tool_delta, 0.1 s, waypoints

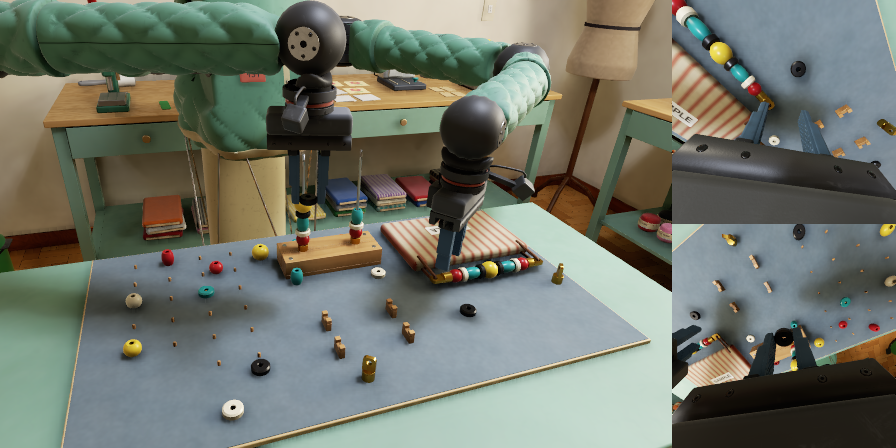R -28 295 632, 0 100 -1, -100 0 -7, 25. L 196 405 658, 0 100 1, -53 0 -85, 42. Camera 500, 2 48 88, 100 -4 0

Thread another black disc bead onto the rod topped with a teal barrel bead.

R456502474500499502497 L530508518499501497500
